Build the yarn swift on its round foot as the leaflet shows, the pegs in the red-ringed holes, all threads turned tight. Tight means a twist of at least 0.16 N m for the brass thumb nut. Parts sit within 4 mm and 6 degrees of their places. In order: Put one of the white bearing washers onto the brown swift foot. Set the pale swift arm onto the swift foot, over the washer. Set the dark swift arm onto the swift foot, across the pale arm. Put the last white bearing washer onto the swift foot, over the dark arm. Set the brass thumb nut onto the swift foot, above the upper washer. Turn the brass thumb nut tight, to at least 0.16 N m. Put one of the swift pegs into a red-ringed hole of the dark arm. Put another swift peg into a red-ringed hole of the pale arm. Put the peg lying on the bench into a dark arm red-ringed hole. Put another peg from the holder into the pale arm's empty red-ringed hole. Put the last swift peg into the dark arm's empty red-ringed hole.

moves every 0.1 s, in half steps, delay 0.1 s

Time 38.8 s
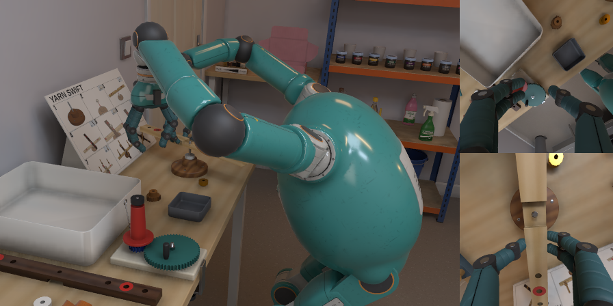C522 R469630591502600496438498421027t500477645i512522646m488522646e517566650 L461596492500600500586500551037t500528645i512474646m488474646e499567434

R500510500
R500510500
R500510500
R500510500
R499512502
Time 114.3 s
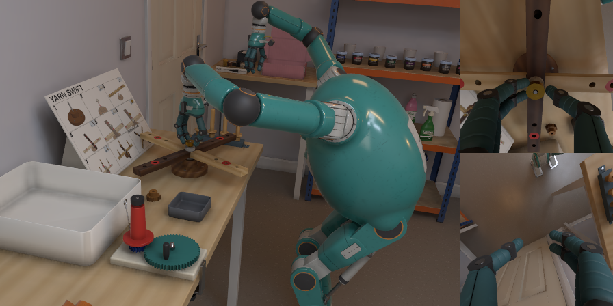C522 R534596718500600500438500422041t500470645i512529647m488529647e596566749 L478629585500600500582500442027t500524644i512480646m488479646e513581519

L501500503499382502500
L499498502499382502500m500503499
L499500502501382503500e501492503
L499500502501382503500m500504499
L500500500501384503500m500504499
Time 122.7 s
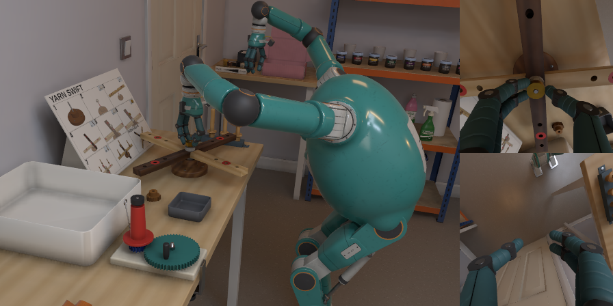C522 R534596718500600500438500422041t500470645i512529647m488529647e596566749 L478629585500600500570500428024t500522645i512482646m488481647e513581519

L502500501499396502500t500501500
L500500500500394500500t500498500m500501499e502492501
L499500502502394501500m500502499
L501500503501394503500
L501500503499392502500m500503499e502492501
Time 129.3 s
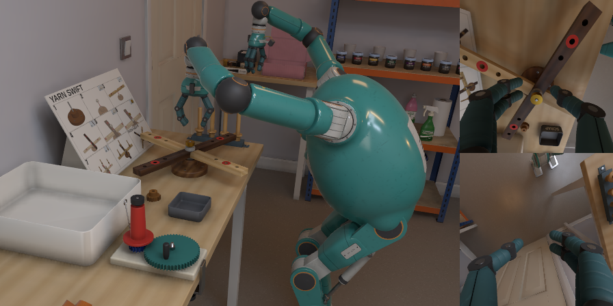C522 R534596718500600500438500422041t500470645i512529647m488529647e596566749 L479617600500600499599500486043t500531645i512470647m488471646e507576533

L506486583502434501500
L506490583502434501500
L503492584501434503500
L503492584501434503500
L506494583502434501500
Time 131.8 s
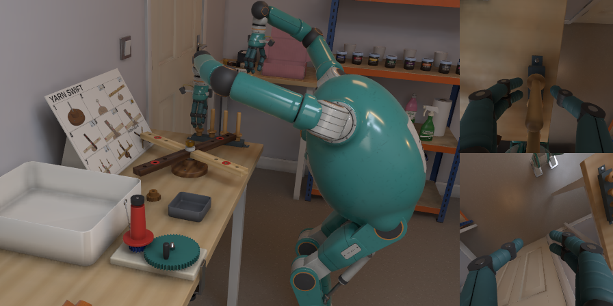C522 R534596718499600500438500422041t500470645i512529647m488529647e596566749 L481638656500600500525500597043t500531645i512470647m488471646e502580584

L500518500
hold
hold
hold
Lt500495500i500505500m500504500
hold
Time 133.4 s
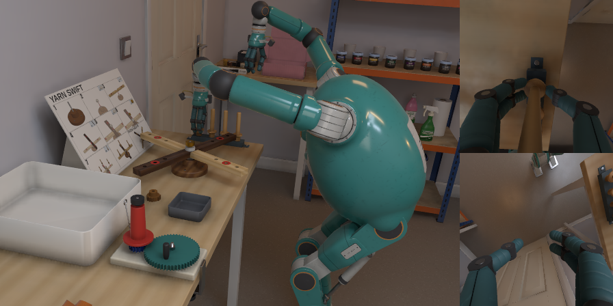C522 R534596718499600500438500422041t500470645i512529647m488529647e596566749 L481643656500600500525500597028t500522645i512477647m488477646e502583584

hold
Lm500506498
hold
L500488500
L500464500
L499446497
L498446490
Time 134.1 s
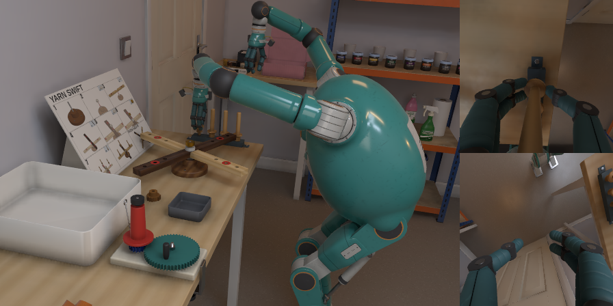C522 R534596718500600500438500422041t500470645i512529647m488529647e596566749 L481638656500600500525500597028t500522645i512478647m488478646e502581584

L493454470e502470472
L486460442
L479464416
L475470401
L475474396
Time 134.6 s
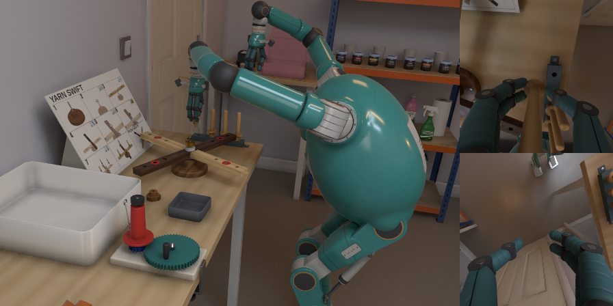C522 R534596718499600500438500422041t500470645i512529647m488529647e596566749 L478626642500600500525500597028t500522645i512478647m488478646e502574574

L476478395
L476480395
L473480396e515492418
L473482396e520490423
L476484395
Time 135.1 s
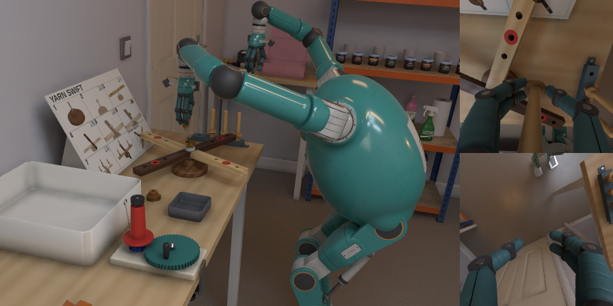C522 R534597718500600500438500422041t500470645i512529647m488529647e596566749 L470621613500600500525500597028t500522645i512478647m488478646e503572549

L476484395
L474488394
L473488396
L474490394
L474494394
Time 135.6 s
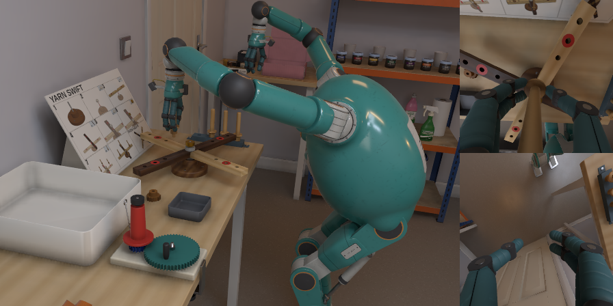C522 R534596718499600500438500422041t500470645i512529647m488529647e596566749 L463617585499600500525500597028t500522645i512478647m488478646e510573530

L474496394
L476502399e524504460
L480508410499500497500e522502469
L483516434
L492524467
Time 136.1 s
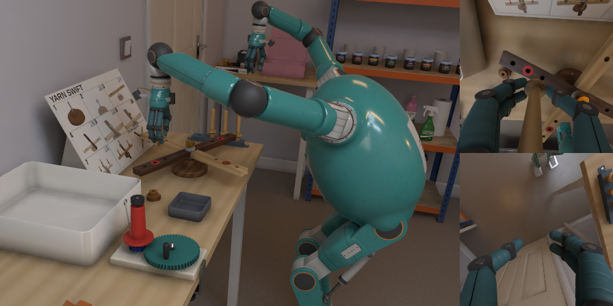C522 R534596718499600500438500422041t500470645i512529647m488529647e596566749 L457617558500600500525500597028t500522645i512478647m488478646e516574518

L496522489
L499512497499500502500
hold
hold
hold
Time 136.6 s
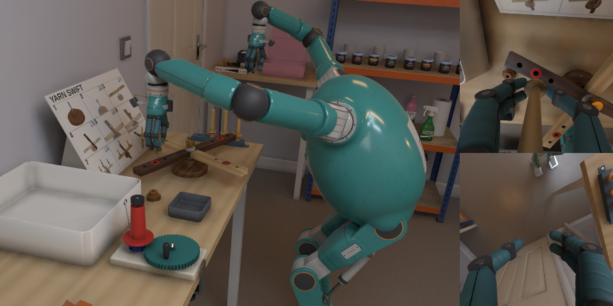C522 R534596718499600500438500422041t500470645i512529647m488529647e596566749 L456621556500600500525500597028t500522645i512478647m488478646e517576515

L492512503
L485524504
L487526503
L493518501
L497514501
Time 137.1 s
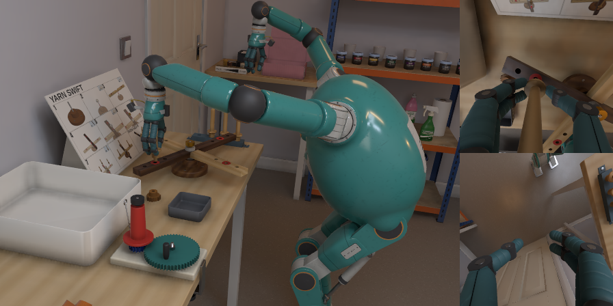C522 R534596718500600500438500422041t500470645i512529647m488529647e596566749 L454625556500600500525500597028t500522645i512478647m488478646e516577517

L500514500
L500514500
L500512500
L500508500
hold
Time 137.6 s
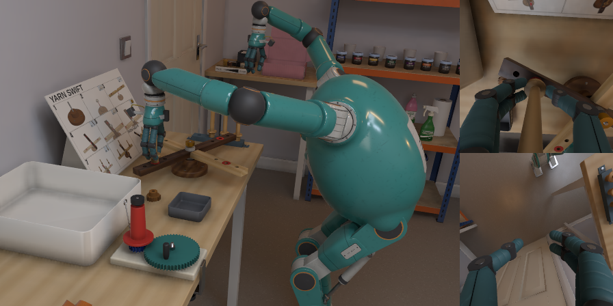C522 R534596718499600500438500422041t500470645i512529647m488529647e596566749 L453629556500600500525500597028t500522645i512478647m488478646e516579516

hold
hold
L488500512
L475500523
L468500533
L469500536
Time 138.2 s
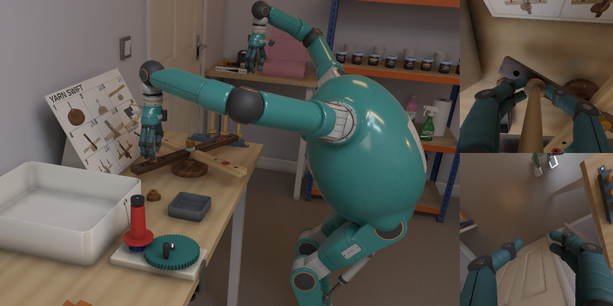C522 R534596717499600500438500422041t500470645i512529647m488529647e596566749 L451629559500600500525500597028t500522645i512478647m488478646e514579519

L474500534
L481500526
L490500515
hold
hold
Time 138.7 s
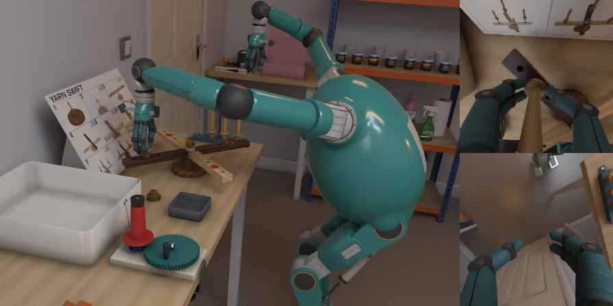C522 R534596718500600500438500422041t500470645i512529647m488529647e596566749 L445629566500600500525500597028t500522645i512478647m488478646e508580528

hold
Lt500496499i500504499m500503499
Lt500499500i500501500m500501500
Lt500501500i500498500m500498500
Lt500503500i500497500m500497500
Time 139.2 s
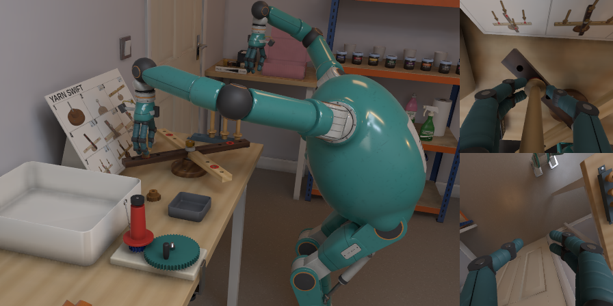C522 R534596718499600500438500422041t500470645i512529647m488529647e596566749 L445629566500600500525500597029t500523646i512477647m488477646e508580528

Lt500504500i500496500m500496500
Lt500504500i500496500m500496500
Lt500503500
Lt500502500
hold
hold
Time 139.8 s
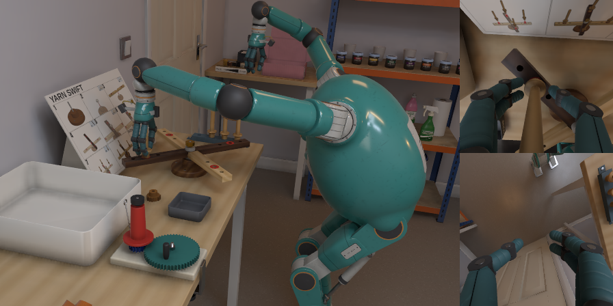C522 R534596718499600500438500422041t500470645i512529647m488529647e596566749 L445629566500600500525500597040t500529646i512472647m488472646e508580528

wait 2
L500474500t500502500i500498500m500498500
L500446500
L499418502
L499406502e502460528
L503410504
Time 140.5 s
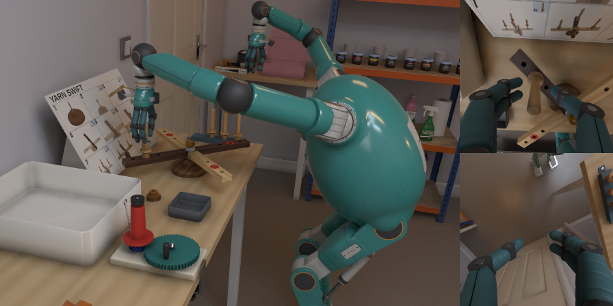C522 R534596718499600500438500422041t500470645i512529647m488529647e596566749 L445616566500600500525500597043t500531646i512470647m488470646e508576530

L507424512
L520444537
L533460565
L544476584
L548488593
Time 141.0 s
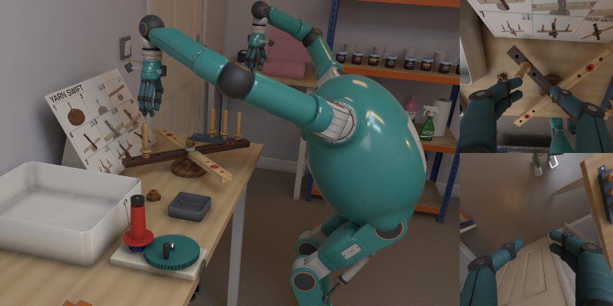C522 R534596718500600500438500422041t500470645i512529647m488529647e596566749 L449601574500600500525500597044t500531646i512470647m488470646e508568537

L550498594
L550502594e498488528
L551506596e498488532
L551510596e495492538
L550514594
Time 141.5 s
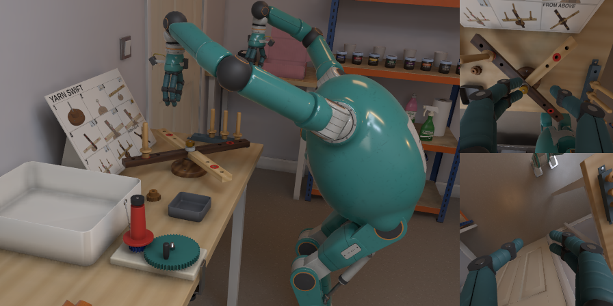C522 R534596718500600500438500422041t500470645i512529647m488529647e596566749 L463600599500600499525501597044t500531646i512470647m488470646e507565544

L548516593502500501500
L550520594
L550522594
L548524593
L548528593e499500562
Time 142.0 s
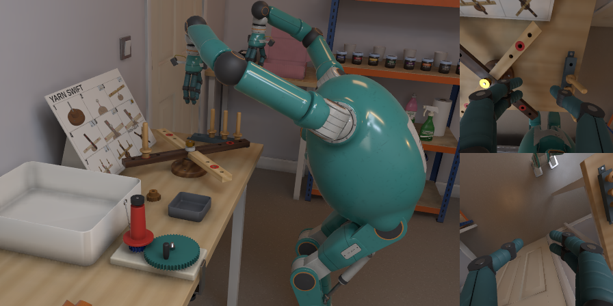C522 R534596718500600500438500422041t500470645i512529647m488529647e596566749 L478605627500600500525500597044t500531646i512470647m488470646e505565558

L547534590e501500565
L546540587
L542550578
L535558566
L521568539
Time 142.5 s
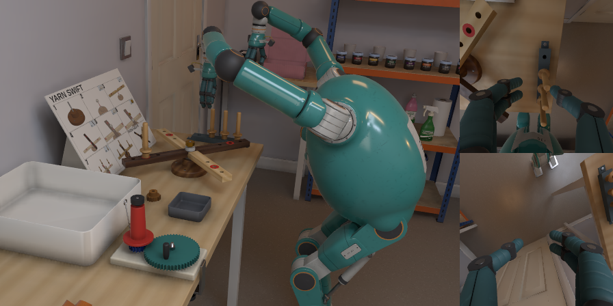C522 R534596718500600500438500422041t500470645i512529647m488529647e596566749 L491616649500600500525500597044t500531646i512470647m488470646e505566576

L508572515
L502564501
L501548498
L498524499
L498508499
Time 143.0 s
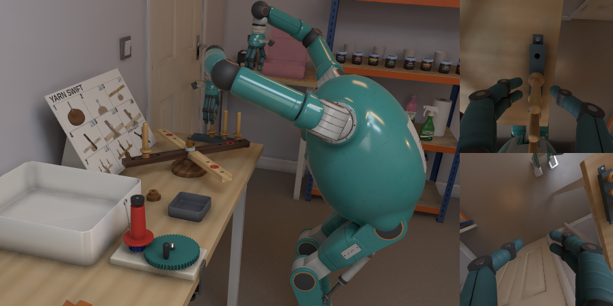C522 R534596718499600500438500422041t500470645i512529647m488529647e596566749 L493632653500600500525500597044t500531646i512470647m488470646e503574579

hold
hold
L503516499
L506534501
L504538500
L504534500
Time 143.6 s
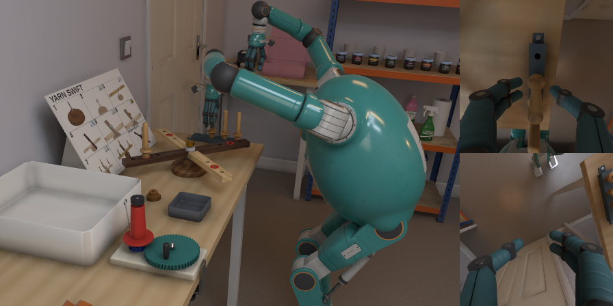C522 R534596718499600500438500422041t500470645i512529647m488529647e596567749 L493636653500600500525500597044t500531646i512470647m488470646e502576579

L503530499
L502524501
L500514500
hold
hold
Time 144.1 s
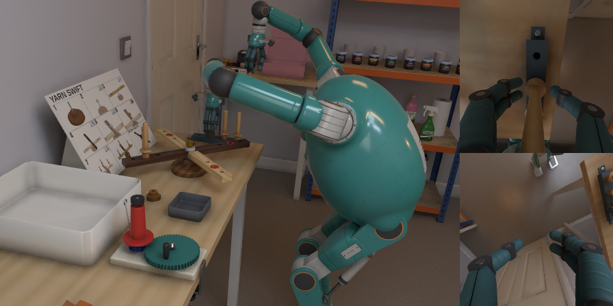C522 R534596718499600500438500422041t500470645i512529647m488529647e596567749 L494643653500600500525500597044t500531646i512470647m488470646e501580579

hold
Lt500494500i500506500m500505500
hold
Lt500494500i500506500
Lt500494500i500506500m500505500
Lt500494500i500506500m500505500
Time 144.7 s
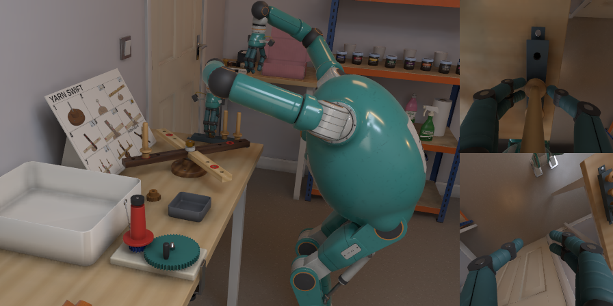C522 R534596718499600500438500422041t500470645i512529647m488529647e596567749 L494643653500600500525500597033t500525646i512475647m488474646e501580579

Lt500499499i500501499
Lt500497499i500503499m500501500
Lt500492498i500506498m500503499
Lt500487496i500510497m500507498
Lt500485495i500512497m500510497
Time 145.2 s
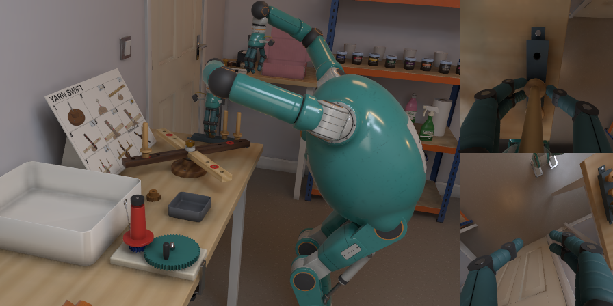C522 R534596718499600500438500422041t500470645i512529647m488529647e596567749 L493643653500600500525500597028t500522646i512477647m488477647e501580579

hold
Li500512496
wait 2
L500476500
L501452498e508470497
L501440494
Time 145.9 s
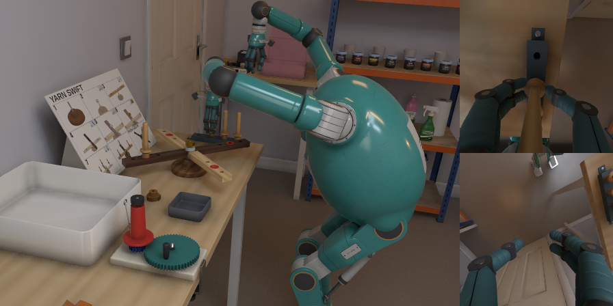C522 R534596718500600500438500422041t500470645i512529647m488529647e596567749 L493639653500600500525500597027t500522645i512477647m488478646e501579579

L502442483
L502450454
L502454423
L505462404
L507468399
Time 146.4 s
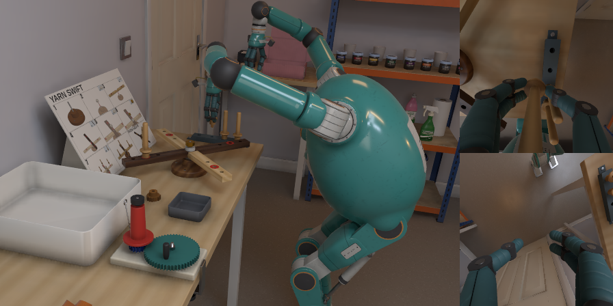C522 R534596718500600500438500422041t500470645i512529647m488529647e596566749 L494625641500600500525500597027t500522645i512477647m488478646e503571569

L505476398e515486401
L506480396e522488401
L506480396e528492402
L505482395
L505486394
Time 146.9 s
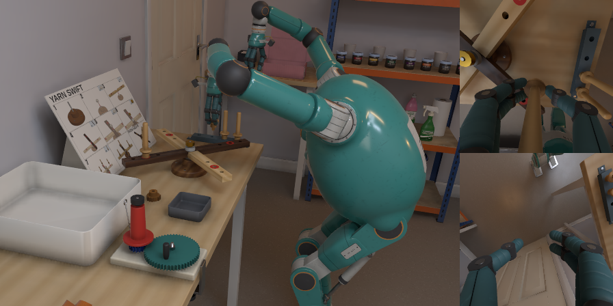C522 R534596718499600500438500422041t500470645i512529647m488529647e596566749 L495619613500600500525500597027t500522645i512477647m488478646e507567542

L507486394
L507488394
L507490394
L505494394
L505496394
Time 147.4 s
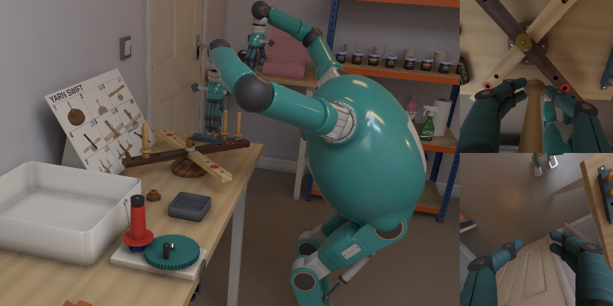C522 R534596718499600500438500422041t500470645i512529647m488529647e596566749 L497616584500600500525500597027t500522645i512477647m488478646e519570516

L507498394
L506500396
L506508407
L505514422
L503522453
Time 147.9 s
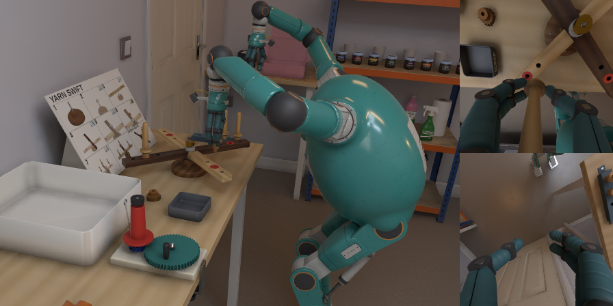C522 R534596718499600500438500422041t500470645i512529647m488529647e596566749 L498617559500600501525500597027t500522645i512477647m488478646e538576498

L501526480
L498518495
hold
L500500500
hold
L499502502
L498514504
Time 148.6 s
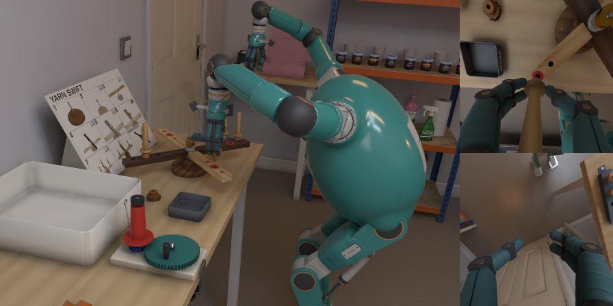C522 R534596718499600500438500422041t500470645i512529647m488529647e596566749 L498621552500600500525500597027t500522645i512477647m488478646e543577494

L498526508
L497526505
L498518504
L499514502
L500514500
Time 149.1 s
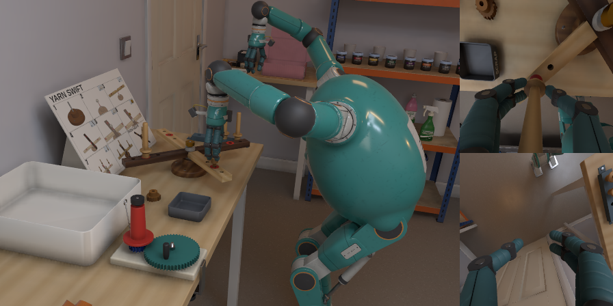C522 R534596718499600500438500422041t500470645i512529647m488529647e596566749 L498626554500600500525500597027t500522645i512477647m488478646e543578494

L501514498
L498512499
L495508497
L493502496
L495500496
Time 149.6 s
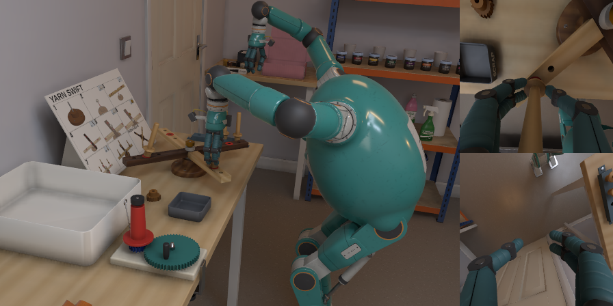C522 R534596718499600500438500422041t500470645i512529647m488529647e596566749 L497629553500600500525500597027t500522645i512477647m488478646e543578494

hold
L500500500
Li500508499m500510497
Li500507498m500506498
Lt500493497
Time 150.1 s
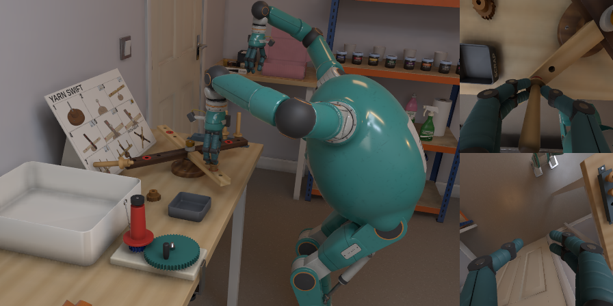C522 R534596718499600500438500422041t500470645i512529647m488529647e596566749 L497629553500600500525500597015t500515643i512483645m488482645e543578494

L502498501
L504494502
L504492502t500495499i500505499m500502500
L504490502t500500501i500500501
L503490504t500502502m500501501
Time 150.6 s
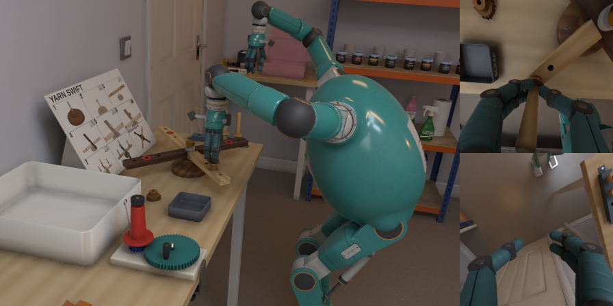C522 R534596718500600500438500422041t500470645i512529647m488529647e596566749 L497628553500600500525500597008t500511642i512488644m488484645e543578494

L501490503t500501501m500502500
L502486501t500499501i500500501
L502480501t500498500
L502476501t500497499i500502500m500502499
L500476500m500503500
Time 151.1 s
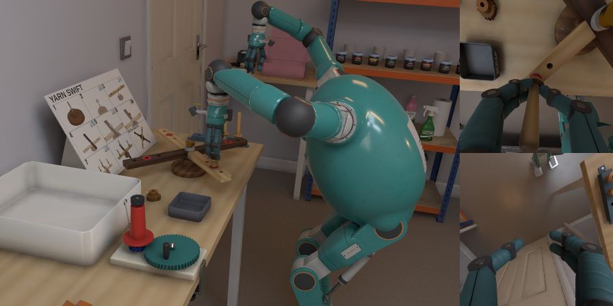C522 R534596718499600500438500422041t500470645i512529647m488529647e596566749 L498624554499600500525500597009t500512644i512487645m488485645e542577494

L500484500
hold
L500500500i500501500m500504499
Lt500498500
hold
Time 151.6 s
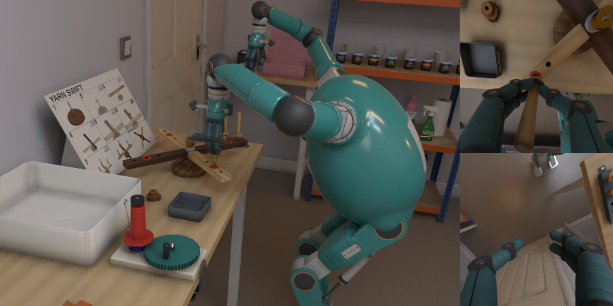C522 R534596718499600500438500422041t500470645i512529647m488529647e596566749 L498621554499600500525500597008t500512644i512488645m488485646e542577495

L497502501496500498500i500502500
L496502503492500494500t500496499
L496502505490500493500m500504499
L494502504490500493500t500495498i500502499m500505498e480490514
L495502502492500494500t500494498i500503499m500507498
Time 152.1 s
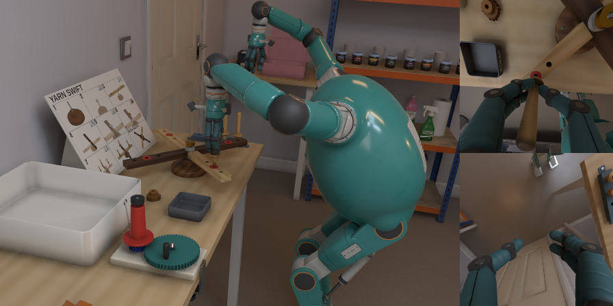C522 R534596718499600500438500422041t500470645i512529647m488529647e596566749 L498621554503600495526504597007t500511644i512489646m488485646e538577497

L496500503492500494500t500494497
Lt500493497i500503499m500508497
hold
hold
hold
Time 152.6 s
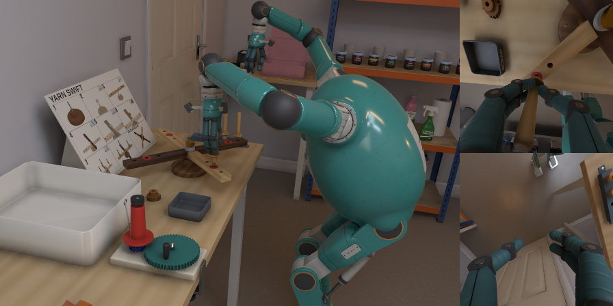C522 R534596718500600500438500422041t500470645i512529647m488529647e596566749 L497622554507599490526508596005t500510644i512491645m488485646e535575500

L500502500
L499504502
L499506502
L500508500
L500510500
L500510500
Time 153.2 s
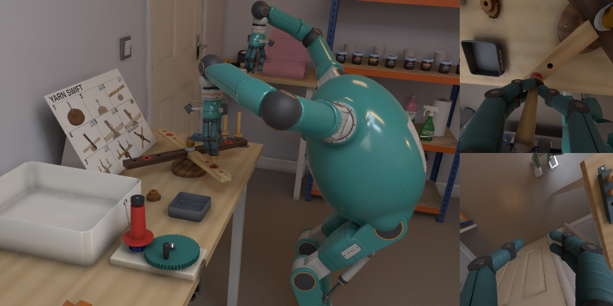C522 R534596718499600500438500422041t500470645i512529647m488529647e596566749 L497623555507599490526508596005t500510644i512491645m488486646e535575500

L500508500
L500508500i500501500m500509497
L500508500
L500508500
L500506500
